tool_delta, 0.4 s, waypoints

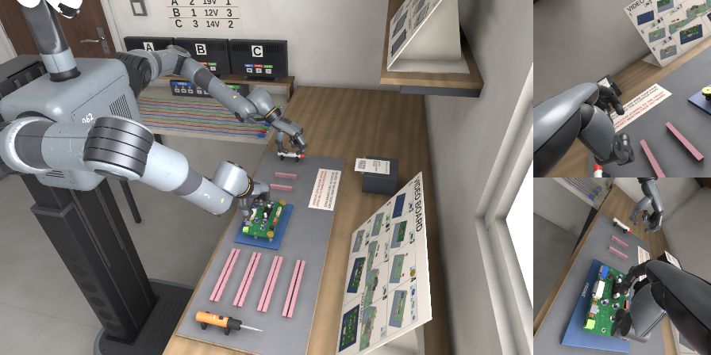R -83 752 815, 2 100 -4, 55 2 84, 13, tips 17 25 108, 26 65 109, 6 44 73, -13 40 65. L 44 740 1084, 9 98 -20, -92 16 36, 18, tips 17 -23 108, 26 -71 109, 6 -44 75, -13 -40 66. Base. Camera 1653, -4 61 79, 100 6 0

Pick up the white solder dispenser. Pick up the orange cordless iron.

R471404499498492489508t500495500i500506500m500500501r500500502 L464518494515503441499t500500500i500500500m500500499r500500500 B500500500
